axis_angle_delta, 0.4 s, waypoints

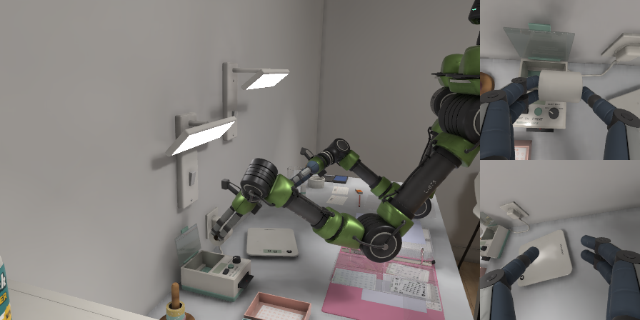R 598 -61 920, 70 36 -61, 18 -92 -33, 59, tips 0 -39 145, 12 37 146, -12 37 146. L 680 371 900, 58 -3 -82, -5 -100 0, 53, tips 0 35 145, 12 -35 147, -12 -34 147. Camera 268 1315 1338, 35 -91 -23, -93 -36 1

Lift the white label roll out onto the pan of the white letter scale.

right position: 0.0 -0.1 0.0; gripper: 6.0; thumb: 0.0 0.0 0.0; index: 0.0 0.0 0.0; middle: 0.0 0.0 0.0
left position: -4.0 -15.9 -0.1; rotation: -0.12 -0.67 -0.73 7.8; gripper: 3.8; thumb: 0.0 -1.4 -0.3; index: 0.0 1.0 -0.2; middle: 0.0 1.1 -0.2
